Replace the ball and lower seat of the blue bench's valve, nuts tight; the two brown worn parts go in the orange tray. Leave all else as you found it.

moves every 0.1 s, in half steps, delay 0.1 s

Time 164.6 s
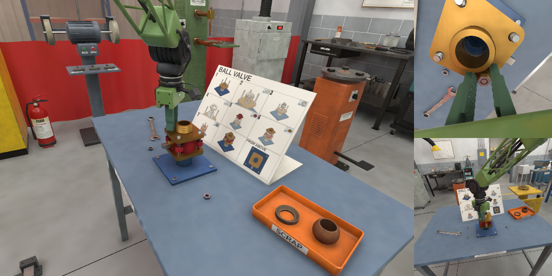C529 R476588416500600500478500403021e451462322

R445500515
R457502505
R494502490
R537500479
R554498486
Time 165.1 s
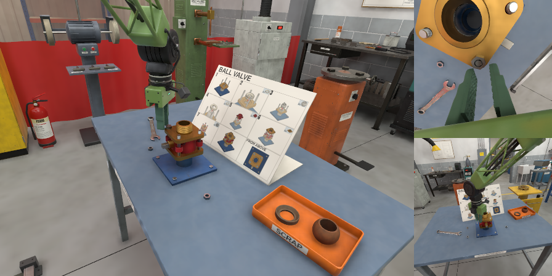C529 R469588416500600500478500402023e448461322

R541498499
R504500515
R463502521
R445502515
R459502503
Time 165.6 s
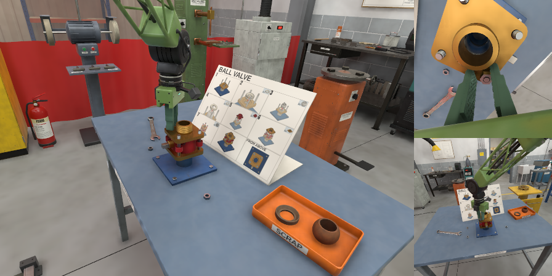C529 R472588417500600499478499403022e448462323

R493502488
R537500479
R555500488
R543500498
R507500512
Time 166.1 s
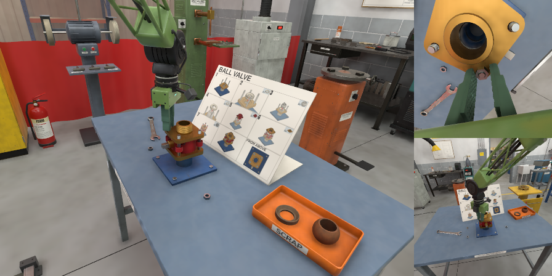C529 R476588415500600500478500403021e451462322

R470502520
R455502512
R464502501
R493502488
R526502484
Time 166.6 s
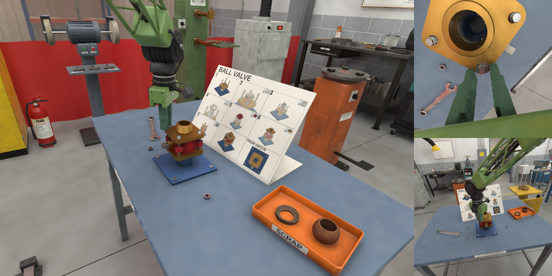C529 R470588417500600499478500403022e447461323

R542500488
R531500500
R511500509
R486502509
R478502502
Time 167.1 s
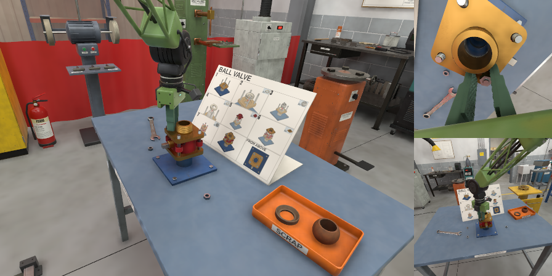C529 R476588416500600500478500403022e450462323

R483502501
hold
hold
hold
R511500491
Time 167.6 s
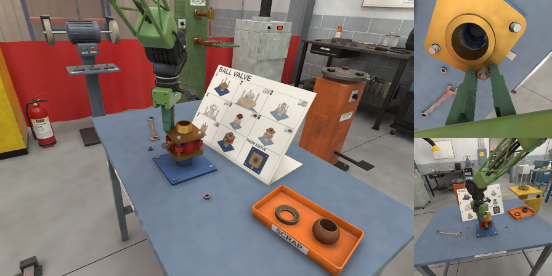C529 R473589416500600500478500403021e449462323

R520500486
R519498497
R508498509
R483498517
R460502515
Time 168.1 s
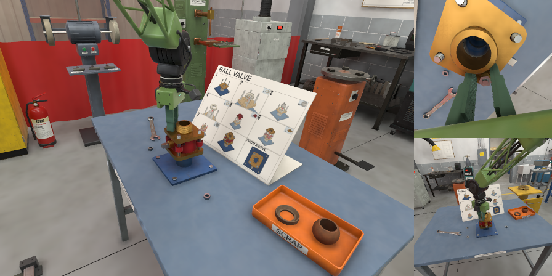C529 R476588416500600500477500403023e450463323

R461502504
R482502494
R517500483
R542498485
R537500495
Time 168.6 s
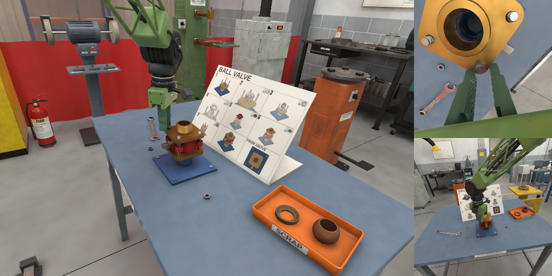C529 R472589416500600500478500402022e450461322

R513498510
R481500518
R460500515
R463502505
R482502494
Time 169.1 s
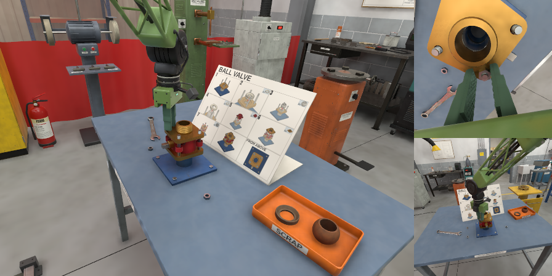C529 R471588417500600499478499403022e448462323

R516500484
R540500485
R542500494
R522500505
R495500509
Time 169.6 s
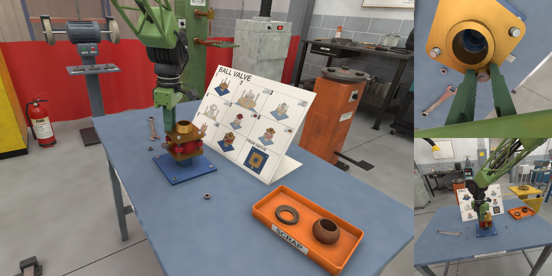C529 R475588416500600500478500402021e450462322

R478500502
R480500501
hold
hold
hold
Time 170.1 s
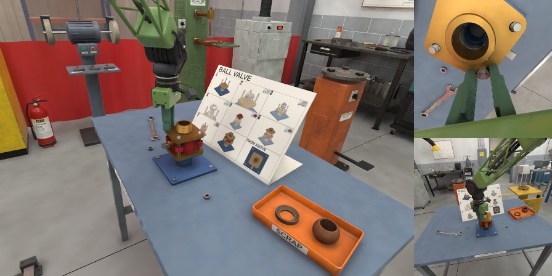C529 R473588416500600500478500403021e449462323

R497482500
R499464498500500500504
R503452495
R511458488500496500500
R527468464500488500500
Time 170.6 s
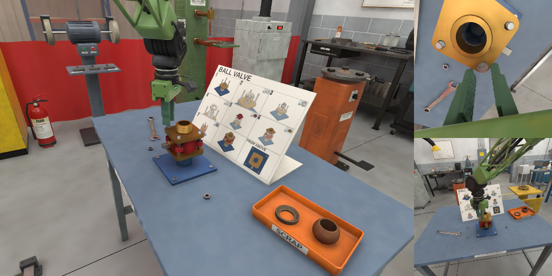C529 R473581416500600500478500402025e449458319

R544476437500482500500
R560488419500478500500
R563502413500474500500
R563520413498474501500
R560534416498476501500
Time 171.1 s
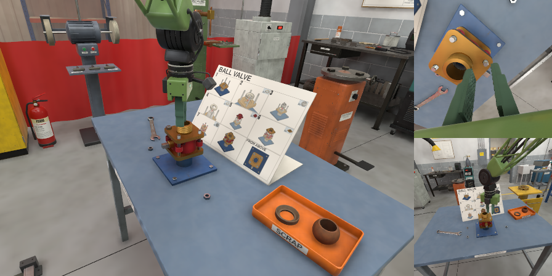C529 R487578398500600500497500400025e457448307

R555552423500478500500
R549562431500480500500
R541570443499484498500
R532576457499486498500
R523580468500490500500
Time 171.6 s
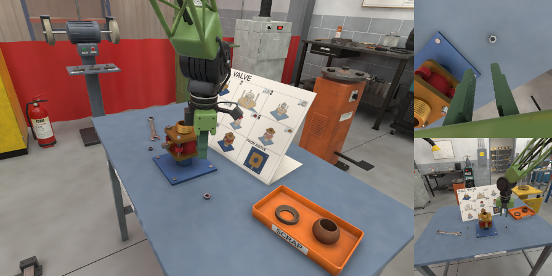C529 R500593380500600500515500401025e467450304

R516582476500494500500
R510566487
R503544495500498500500
R502520499
hold
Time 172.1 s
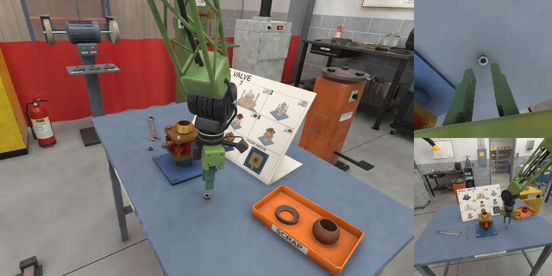C529 R504610375500600500520500402025e472457310

hold
hold
R498516501
R498532501
R500540500
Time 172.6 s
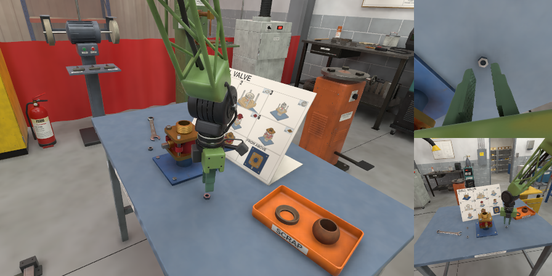C529 R504612376500600500520500402025e473459311

R500538497
R500530500
R500520500
R500508500
R500504500
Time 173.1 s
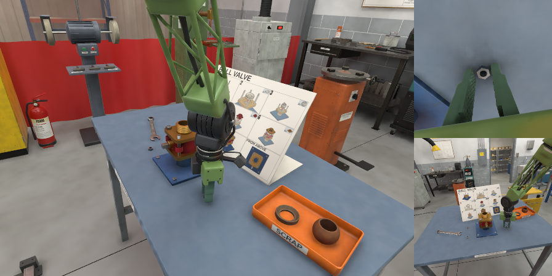C529 R504620375500600500520500402025e475463314

R500502500500500500488
hold
hold
hold
hold
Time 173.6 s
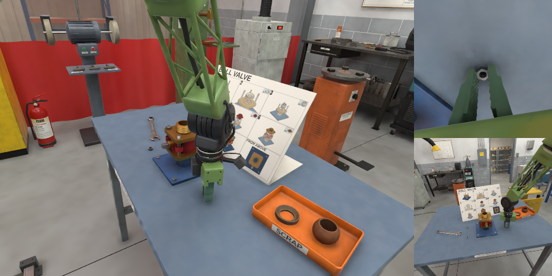C529 R504620375500600500520500402016e475463315

hold
R500484500500500500496
R498464501
R498434504500498500500
R498414510500494500500
R498404517498490501500
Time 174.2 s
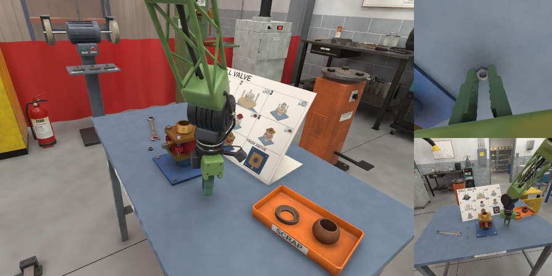C529 R503611376500600500521500402016e471456309

R498404525498488501500
R494410536500482500500
R492414543500478500500
R491426552500474500500
R491440557500470500500
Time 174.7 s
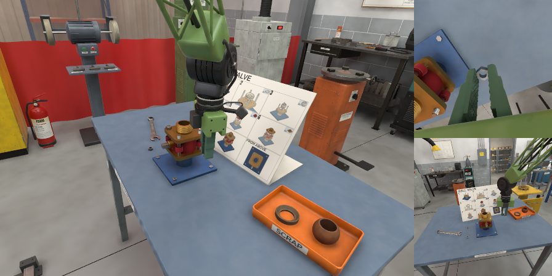C529 R502586385500600500536500407016e465449304

R487454566500466500500
R488470573500464500500
R487484578500462500500
R486496577500460500500
R490510560502468499500
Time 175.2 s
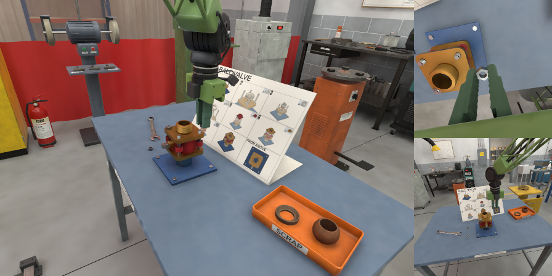C529 R498577403500600499565500424016e462456312

R494518539502480499500
R495526519
R498534507500498500500
R500530500
R502518499
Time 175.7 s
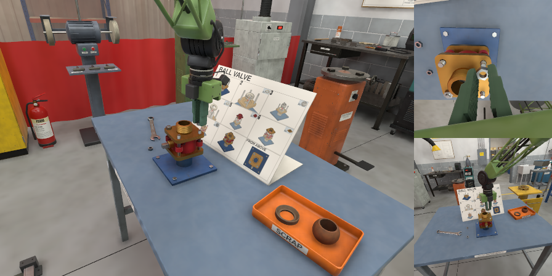C529 R497583411500600500574500433016e462461318

R502508499
R500502500
hold
hold
hold
R500504500
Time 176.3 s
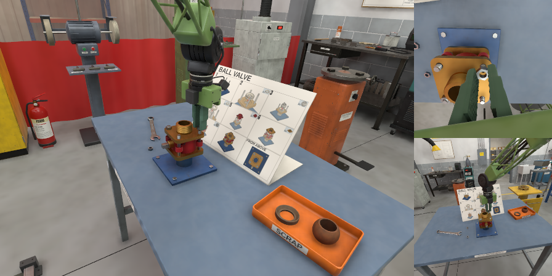C529 R497585411500600500574500433016e462462318

R502506499
R502508499
R500508500
R498508501
R500508500
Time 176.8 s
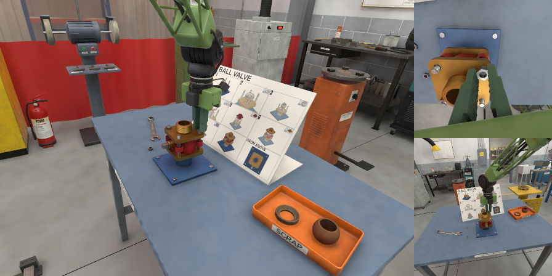C529 R497587411500600500574500433016e463462319

hold
hold
R500502500500534500500
R500502500500568500500
R500502500500582500500
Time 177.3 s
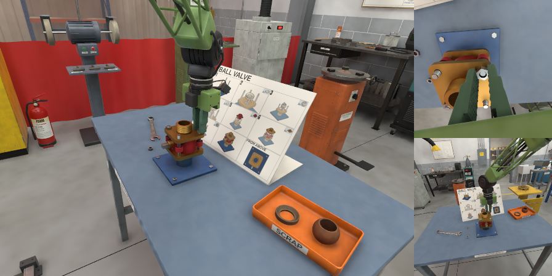C529 R497587411500600500556500417016e463463319

R500502500500582500500
R500502500500582500500
R500502500500582500500
R500502500500576500500
R500502500500546500500
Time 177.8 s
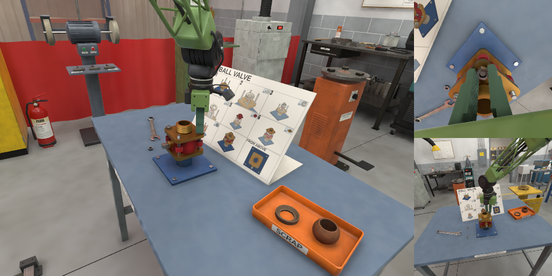C529 R497587411500600500484500401016e463463319

hold
hold
R500502500500500500510
R500502500500500500505
hold
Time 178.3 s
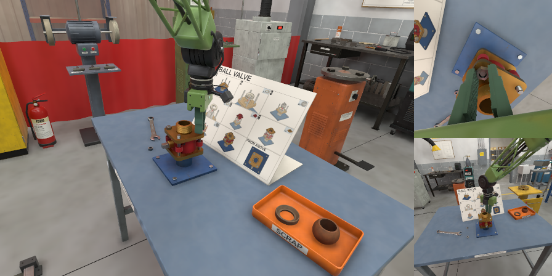C529 R497587411500600500477500403021e463463319

R510500494
R526500484
R529500491
R516500507
R485500520
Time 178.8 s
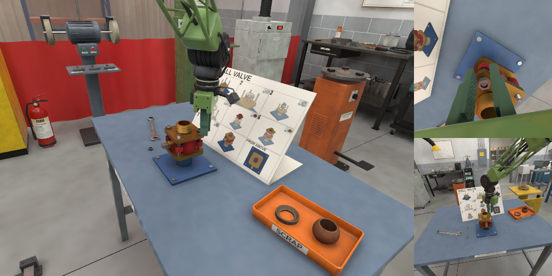C529 R501587410500600500477500403021e466463319

R453502521
R446502511
R466502497
R508502485
R546498480
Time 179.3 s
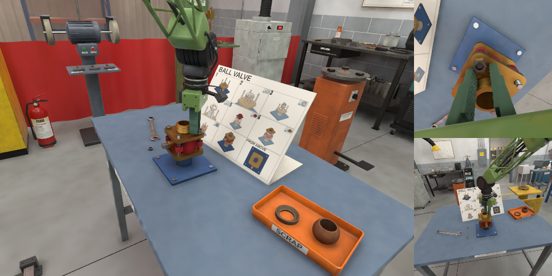C529 R494588411500600500478500403022e461462319

R554500489
R533500502
R490500519
R453502521
R446502511
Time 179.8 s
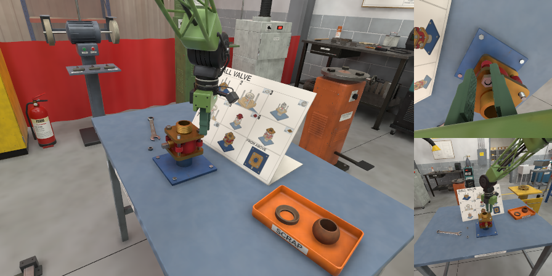C529 R499588411500600499477499403023e465464319

R465502498
R508500485
R547498479
R554500489
R534500503
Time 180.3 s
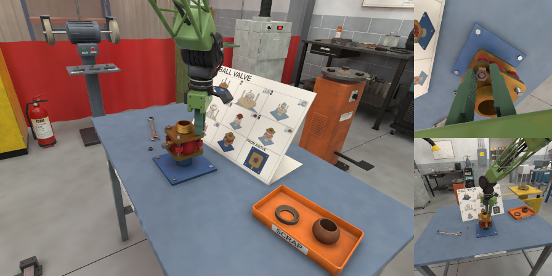C529 R500588410500600500478500403021e465463318

R492502515
R454502520
R446502511
R465502498
R508502485
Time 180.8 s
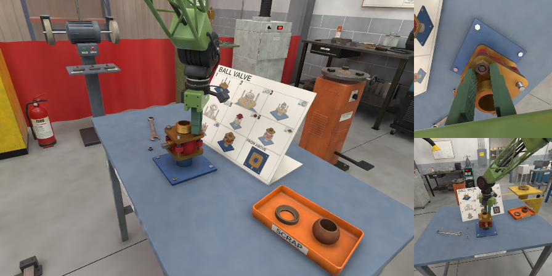C529 R493588411500600499478499403021e461463320

R547500479
R554500489
R533500502
R490500516
R453500521
